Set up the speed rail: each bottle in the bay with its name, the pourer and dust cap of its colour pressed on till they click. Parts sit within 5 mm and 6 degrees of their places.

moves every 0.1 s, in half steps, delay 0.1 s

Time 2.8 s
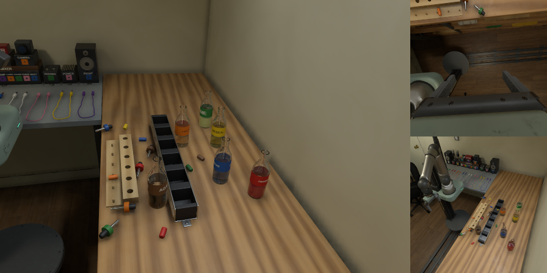C532 R391587374500600500527500404110e336507443

hold
R507494505
R517484516
R532468533
R547452551
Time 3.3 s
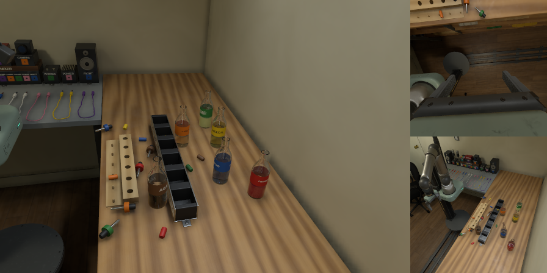C532 R394584377500600500527500404110e336507444

R562442571
R572436586
R575436599
R572442608
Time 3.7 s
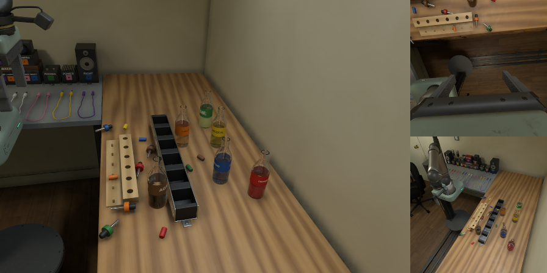C532 R408571394500600500527500404110e335506447

R567450615
R562458622
R555466627
R547474630
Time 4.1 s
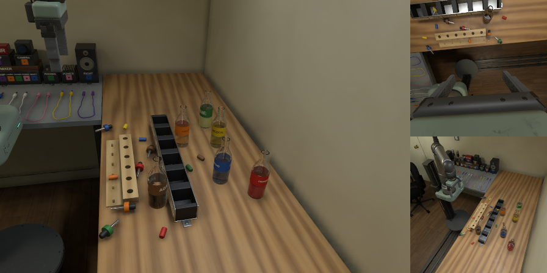C532 R422560420500600500527500404110e337507450

R540480635
R532484639
R523490640
R515494641
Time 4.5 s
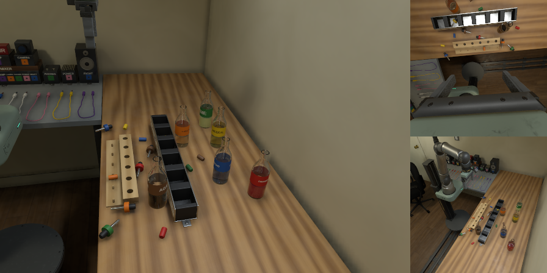C532 R430556450500600500527500404110e340507455

R507496633
R500498615
R498500587
R497498559
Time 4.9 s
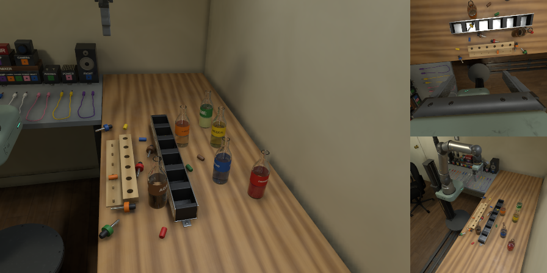C532 R431555478500600500527500404110e343508460

R497500531
R500500510
hold
hold
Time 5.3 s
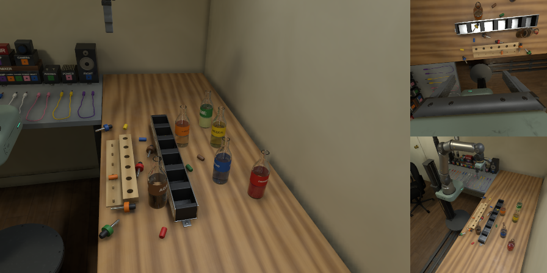C532 R431555484500600500527500404110e344508462

hold
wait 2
B500498500
B500490500
B500475500
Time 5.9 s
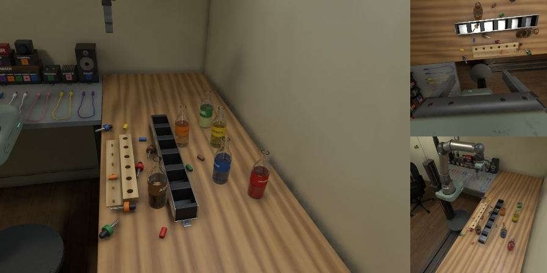C532 R431555484500600500527500404110e344508461

B500460500
B500450500
B500449500
B500455500
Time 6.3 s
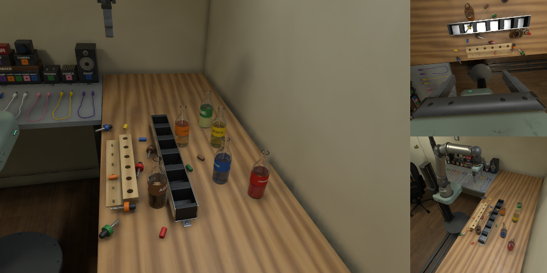C532 R435555469500600500527500404110e348508446

B500467500
B500483500
R499500504
hold
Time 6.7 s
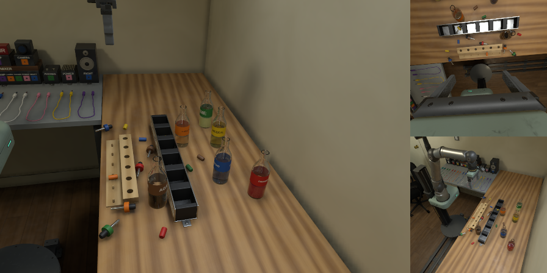C532 R439555453500600500527500404110e352508432

hold
hold
hold
R502502500
R512506498500502498500
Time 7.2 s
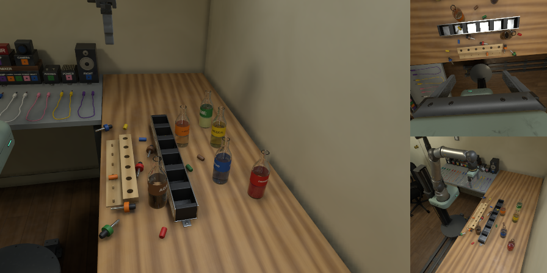C532 R439555454500600500527500404110e352508432

R524514496501502496500
R543526493503504493500
R561538490502506489500
R577550488502506486500
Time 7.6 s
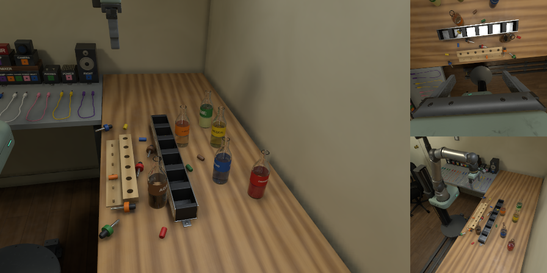C532 R444558453503600501525500403110e355509433

R585554486503506483500
R591556485503508483500
R591558485503508483500
R589560486503506483500
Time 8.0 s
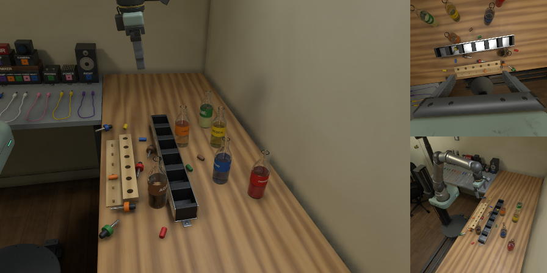C532 R462570451514599503520500402110e365513435

R591560485503504481460
R591560485503504481460
R589560486503506483463
R589562488503506483500
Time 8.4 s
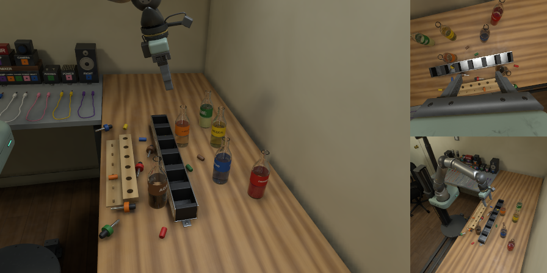C532 R482583448526596504516500401070e377520436

R589564488501504482500
R585564488501504482500
R584566491501504482500
R580568493501502484500
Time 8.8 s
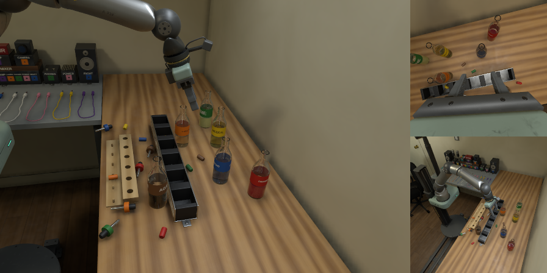C532 R502597445538592505512500401056e390529437

R570566495502502486500
R556558497502502488500
R541546502502500489500
R525530502
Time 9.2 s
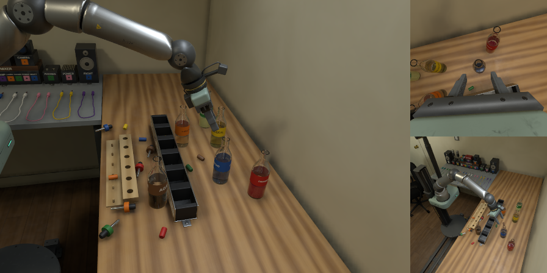C532 R517612444547588505510500401056e401540437

R510516500
R504506499
hold
hold
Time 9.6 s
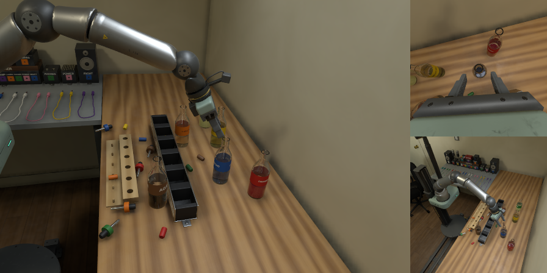C532 R520616444550587506511500401056e403544436

hold
hold
R504512501
R511524502
R518536501
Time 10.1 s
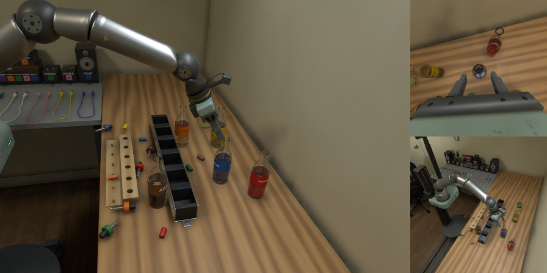C532 R521618444550587506511500401056e404544436

R522542500
R523542502
R519534503
R512522502
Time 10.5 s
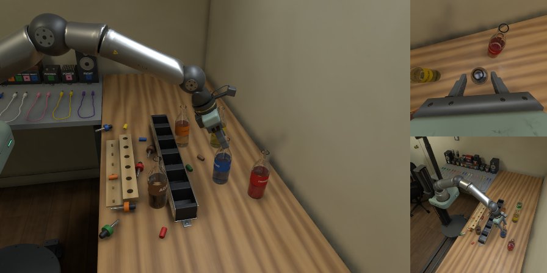C532 R526627444550587505510500401056e409552436

R508514501
hold
hold
R500498500498500500460
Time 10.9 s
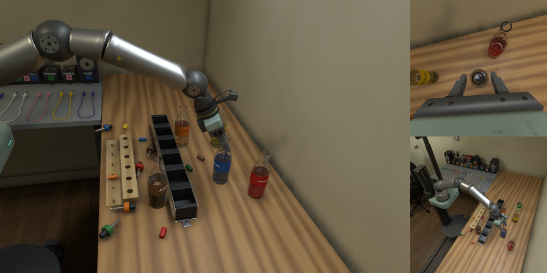C532 R527629444550587506510500401056e411555437

R500500500498500500460
R500500500500500500460
R500500500500500500475
hold
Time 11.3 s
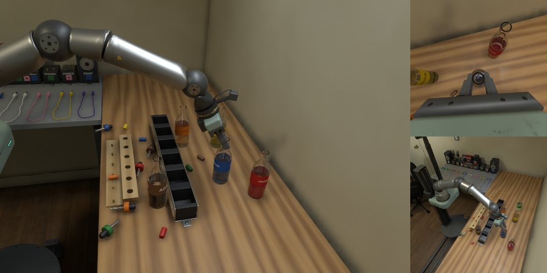C532 R527629444550587505510500401025e411555437

hold
hold
R500494500
R498488498
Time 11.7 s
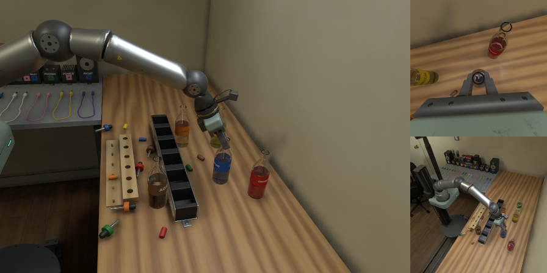C532 R527629444549587505510500401025e411555437

R495470495
R490454489500502498500
R480442475500504498500
R465438459500506500500
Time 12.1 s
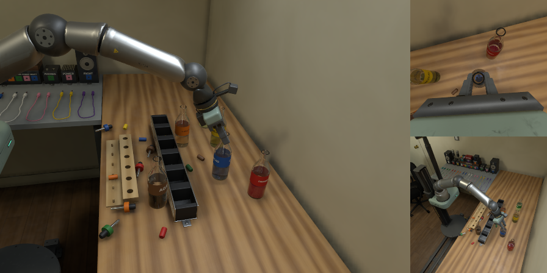C532 R526622443550587504509499400025e409552436

R447440438502510500500
R435450423502512500500
R428462414500512500500
R425474413500514502500
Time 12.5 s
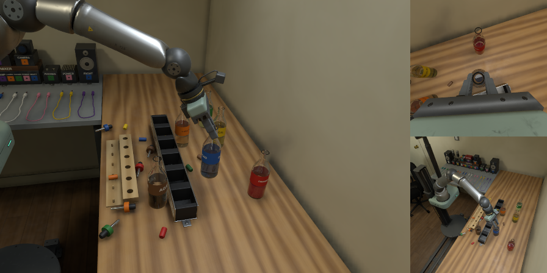C532 R514610428550586501502500400025e399537432

R430488420500514502500
R442502430500512500500
R457514448500508500500
R470520466500506500500
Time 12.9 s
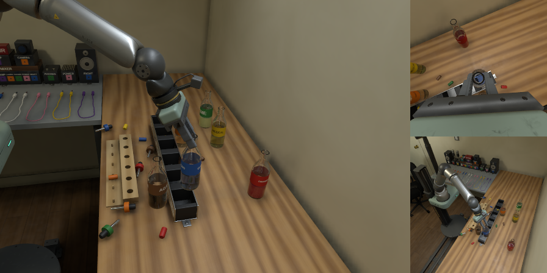C532 R500609411550586497492500400025e387526426

R485518482
R495514495
hold
hold
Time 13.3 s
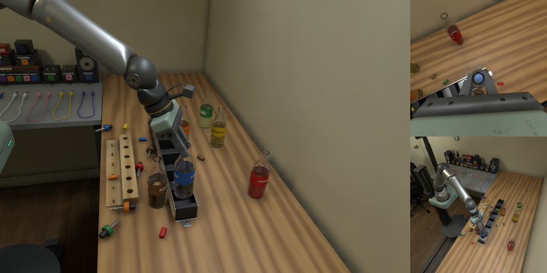C532 R497613408550587496491500400025e386525424

R500498500
hold
hold
hold
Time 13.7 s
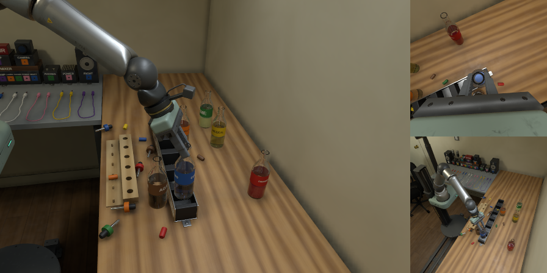C532 R497613408550587496491500400025e386525424

R500502500
R500510498498500502500
R500520498
R500530500
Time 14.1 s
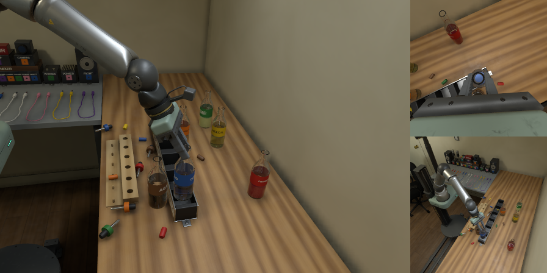C532 R497615408549587495491500400025e387525424

R498540500
R498544500
R500540500
R500530498
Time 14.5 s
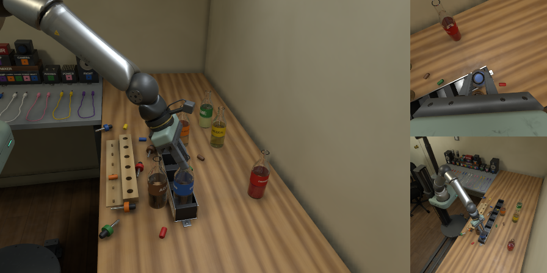C532 R497624408549587495491499400025e390528424

R500520498
R500510500
hold
hold
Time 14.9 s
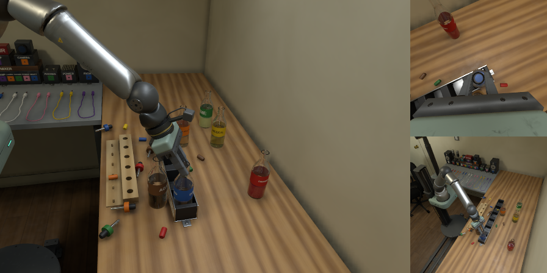C532 R497628407549587495491500400025e392530423

hold
R500500500500500500521
hold
hold
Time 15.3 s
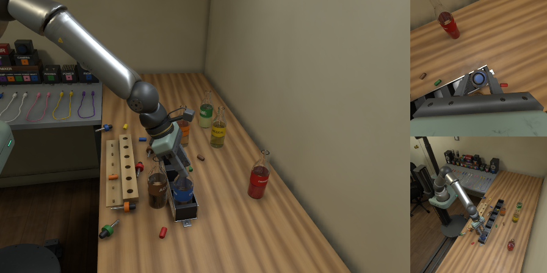C532 R497628408549587495491500400046e392530423

hold
hold
hold
R494494501
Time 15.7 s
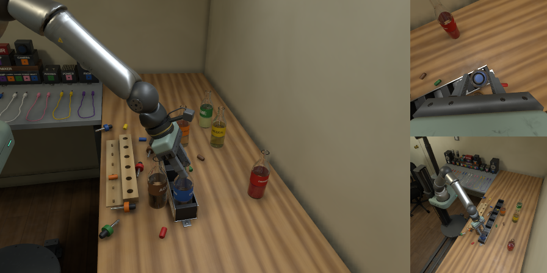C532 R497628408549587495491500400046e392530423

R488484500
R476470502
R462458506
R443448509
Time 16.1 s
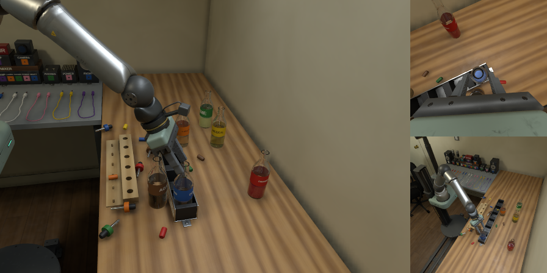C532 R493623408549587495491500400046e389527424

R427448512502498500510
R422462517
R424480516500498500500
R442498515
